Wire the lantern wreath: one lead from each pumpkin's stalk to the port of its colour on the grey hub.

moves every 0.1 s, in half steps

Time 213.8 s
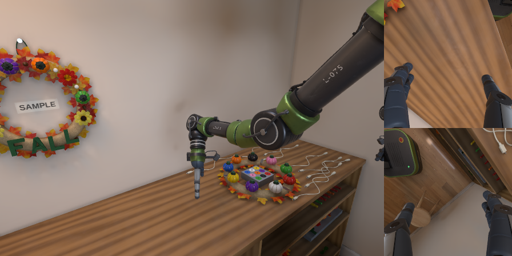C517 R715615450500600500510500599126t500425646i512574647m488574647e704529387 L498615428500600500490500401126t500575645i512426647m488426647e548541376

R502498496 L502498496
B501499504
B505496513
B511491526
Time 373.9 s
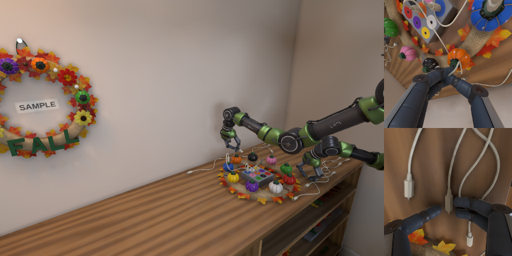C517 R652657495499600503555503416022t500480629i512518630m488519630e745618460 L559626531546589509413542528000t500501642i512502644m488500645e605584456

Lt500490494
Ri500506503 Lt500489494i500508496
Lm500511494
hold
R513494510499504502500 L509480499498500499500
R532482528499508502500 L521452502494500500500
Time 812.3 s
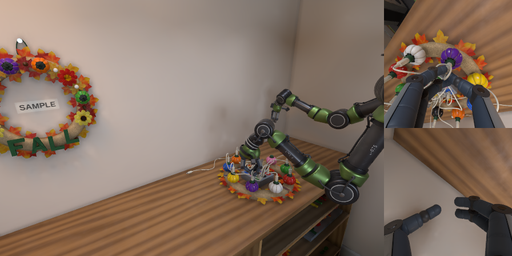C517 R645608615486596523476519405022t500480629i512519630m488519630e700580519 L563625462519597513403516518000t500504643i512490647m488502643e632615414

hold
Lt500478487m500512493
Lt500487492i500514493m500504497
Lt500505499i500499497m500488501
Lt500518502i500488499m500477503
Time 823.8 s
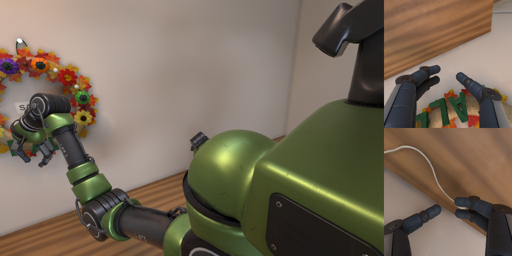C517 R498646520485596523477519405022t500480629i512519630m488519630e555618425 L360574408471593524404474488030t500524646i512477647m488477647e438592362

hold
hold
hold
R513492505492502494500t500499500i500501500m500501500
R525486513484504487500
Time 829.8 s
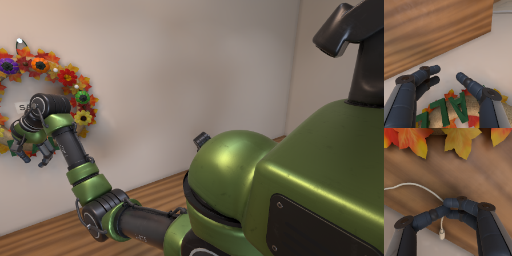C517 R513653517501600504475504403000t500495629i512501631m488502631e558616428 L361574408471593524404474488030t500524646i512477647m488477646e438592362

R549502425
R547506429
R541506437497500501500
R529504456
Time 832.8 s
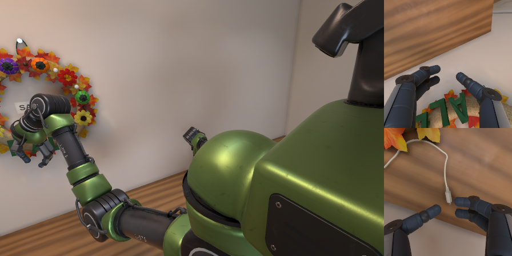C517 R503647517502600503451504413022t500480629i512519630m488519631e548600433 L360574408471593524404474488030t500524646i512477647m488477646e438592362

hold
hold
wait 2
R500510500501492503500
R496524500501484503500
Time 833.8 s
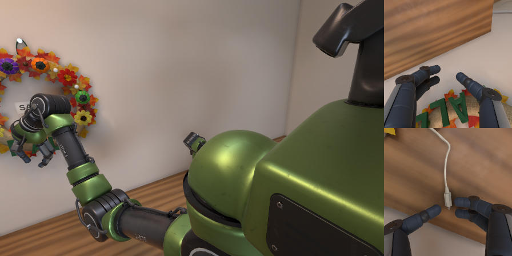C517 R502655518501600503457504410022t500480629i512519630m488519631e549602432 L361574408471593524404474488030t500524646i512477647m488477646e438592362

R503526499
hold
R503506497
hold
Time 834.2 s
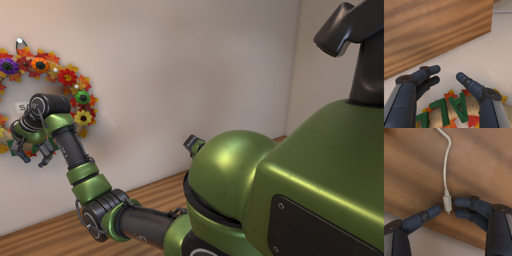C517 R501657518501600504458504409021t500480629i512519630m488519630e548601432 L361574408471593525404474488030t500524646i512477647m488477646e438592362

hold
R503508497t500504501i500496501m500495501
hold
Rt500504500i500496500m500495500
Rt500505500i500495500m500495500
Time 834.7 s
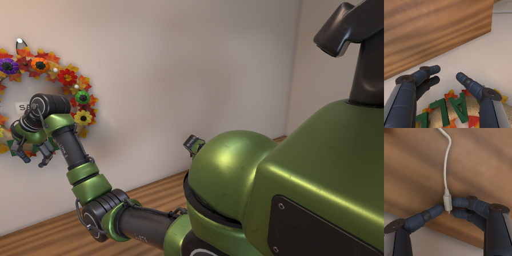C517 R501657518501600504458504409014t500484629i512515630m488514631e548601433 L361574408471593524404474488030t500524646i512477647m488477647e438592362

Ri500495500m500495500
Rt500504500m500495500
Rt500499501i500501500m500495500
Rt500501500i500499500m500499500
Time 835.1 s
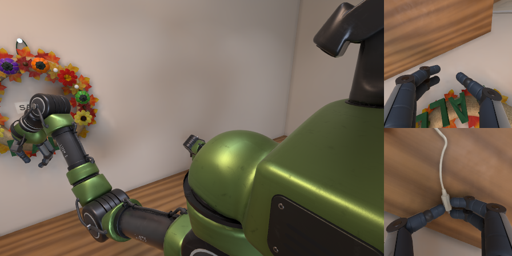C517 R501657518501600504458504409007t500486629i512512630m488510631e548601433 L361574408471593524404474488030t500524646i512477647m488477647e438592362

Rt500505497i500496498m500497498
Rt500509495i500493497m500495497
R506508496t500510494i500492496m500494496
Rt500509495
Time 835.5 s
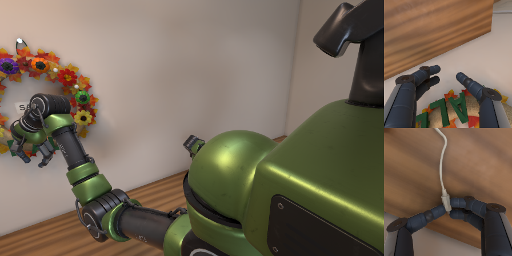C517 R501658518501600504458504409005t500488627i512511629m488509629e548601433 L360574408471593524404474488030t500524646i512477647m488477647e438592362

Rm500494497
Rt500508496
R503498499500500500500
hold
hold
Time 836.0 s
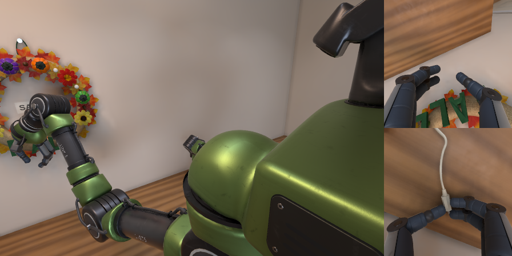C517 R501658518501600504458504409005t500488627i512511629m488509629e548601433 L360574408471593524404474488030t500524646i512477647m488477647e438592362

hold
hold
Rt500505497i500495498m500496498
Rt500501500i500499500m500499500
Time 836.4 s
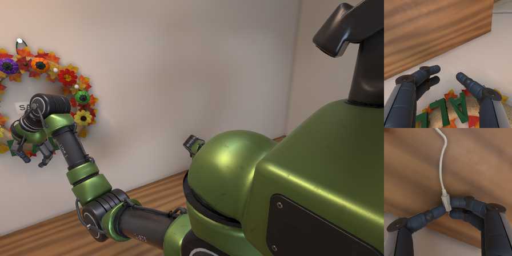C517 R501658518501600504458504409005t500488628i512511629m488509629e548601433 L361574408471593524404474488030t500524646i512477647m488477647e438592362

Rt500499500i500501500m500501500
Rt500498500i500503500m500502500
Rt500497500i500504500m500504500
Rt500495500i500505500m500507500
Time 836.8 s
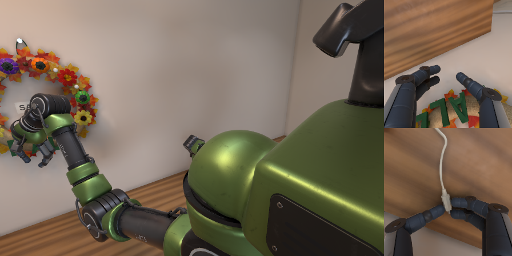C517 R501658518501600504458504409011t500485628i512514629m488512630e548601433 L361574408471593524404474488030t500524646i512477647m488477647e438592362

Rt500493501i500506501m500509501
Rt500493501i500506501m500509501
Rt500494502i500506502m500507501
Rt500495502m500505501
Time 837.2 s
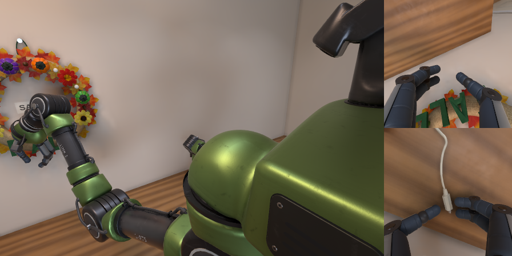C517 R501657518501600504458504409025t500478629i512520630m488521630e548601433 L361574408471593524404474488030t500524646i512477647m488477647e438592362

Rt500499501i500502501m500502501
Rt500505498i500496499m500496499
R506504496t500510495i500493497m500492497
R509506495t500511494i500491496m500490496
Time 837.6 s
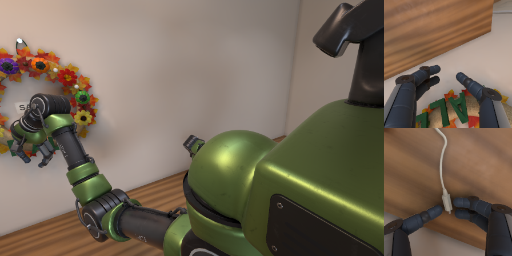C517 R501658518501600504458504409015t500484626i512516628m488517628e548601433 L360574408472593524404474488030t500524646i512477647m488477646e438592362

R511506494t500498502i500502501m500501501
R510504496i500505503m500505503
Rt500493505i500507505m500507505
R506506496t500495504i500506504m500506504
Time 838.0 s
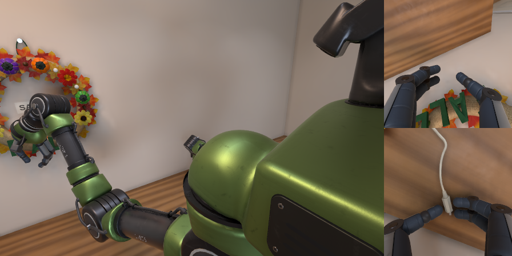C517 R502657518501600504458504409018t500482628i512517630m488517630e549603432 L361574407471593525404474488030t500524646i512477647m488477646e438592362

Rt500495503i500505503
Ri500505503
Rt500495502m500504502
Rt500503501i500497501m500497501
Ri500496500m500495500
Rt500505500i500495500
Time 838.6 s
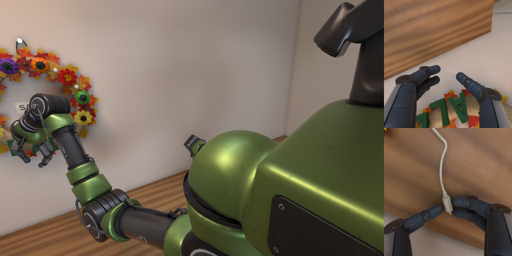C517 R502657518501600504458504409018t500482629i512517631m488517631e549603432 L361574408471593524404474488030t500524646i512477647m488477647e438592362

Rt500505500i500495500m500495500
Rt500505500i500495500m500495500
Ri500495500m500495500
Rt500499501i500500501m500495501
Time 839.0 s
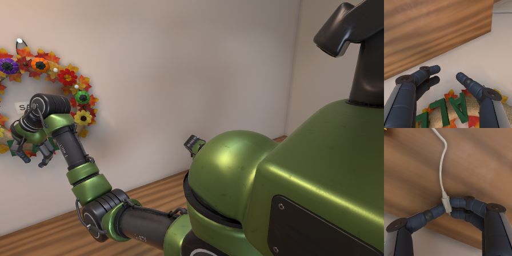C517 R502657518501600504458504409008t500486629i512512630m488511631e549603432 L361574408471593524404474488030t500524646i512477647m488477647e438592362

Rt500502499i500499499m500499499
Rt500506496i500496497m500497497
Rt500511494i500493496m500495496
Rm500494497
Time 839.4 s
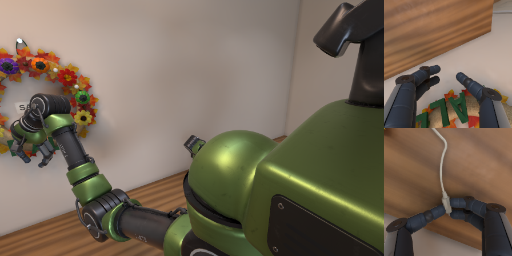C517 R502658518501600504458504409006t500488627i512511629m488510629e549603432 L361574408471593524404474488030t500524646i512477647m488477647e438592362

Rt500508496
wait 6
R498498495
R490492492
R476484484
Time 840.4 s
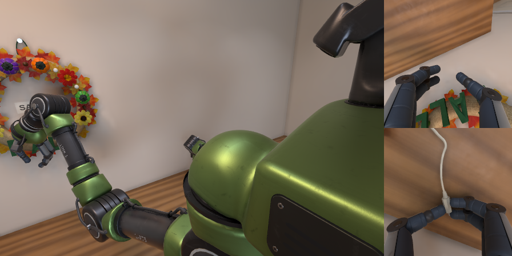C517 R502658517501600504458504409005t500488627i512511629m488510629e549603432 L361574408471593524404474488030t500524646i512477647m488477646e438592362

R461480475
R446478464 L503496497
R433480457
R425480451
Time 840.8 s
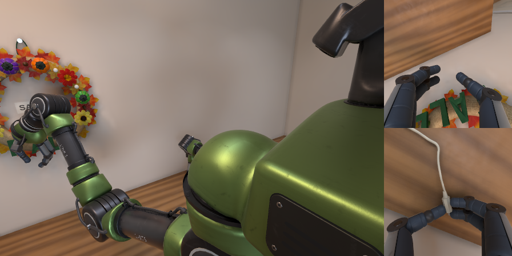C517 R494655513501600504458504409005t500488627i512511630m488510630e544599430 L361574408471593524404474488030t500524646i512477647m488477646e438592362

R426478450
R429474451
R439470455
R451464462
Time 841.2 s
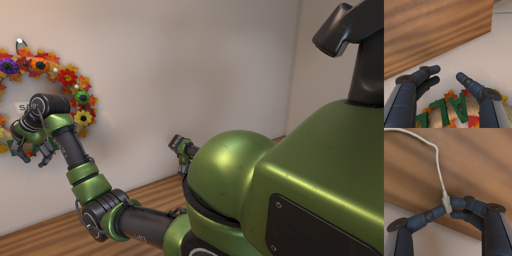C517 R482652506501600504458504409005t500488627i512511630m488510630e537590428 L360574408471593524404474488030t500524646i512477647m488477647e438592362

R463464469
R479472478
hold
hold
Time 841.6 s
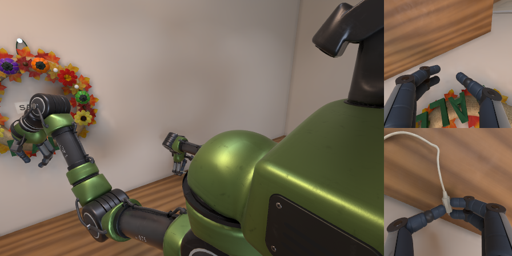C517 R476647502501600504458504409005t500488627i512511630m488510630e533583427 L361574408471593524404474488030t500524646i512477647m488477647e438592362

hold
hold
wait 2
R508494497i500492496m500493497e498480506 L504494500
R508484497e498468504 L504486500e501486503
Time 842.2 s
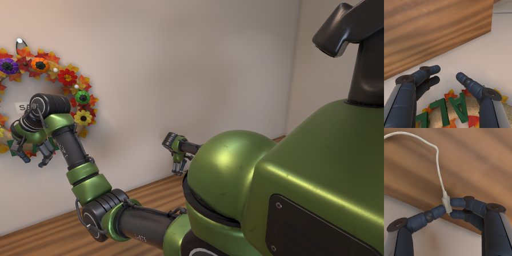C517 R476647502501600504458504409005t500488627i512511630m488510630e533582427 L361574408471593524404474488030t500524646i512477647m488477647e438592362

R508470497e498456504 L504472500e501472503
R509454495e499448502 L503454499e499456502
R509440493e500446500 L503440497e499442502
R508426492e503448499 L503426497e497430503
